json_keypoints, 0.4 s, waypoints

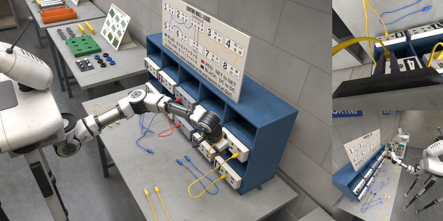R 803 -356 274, 38 0 -93, 0 100 0, 14. Base. Camera 176 -976 1173, 39 68 -62, 87 -50 0
{"arm": {"points": [757.4, -356.3, 384.6, 802.9, -373.3, 273.6, 802.8, -339.6, 273.5]}, "base": [0.0, 0.0, 0.000]}

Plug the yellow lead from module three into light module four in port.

{"arm": {"points": [775.9, -356.1, 384.7, 822.0, -366.6, 273.9, 822.0, -346.3, 273.8]}, "base": [0.1, 0.0, 0.000]}
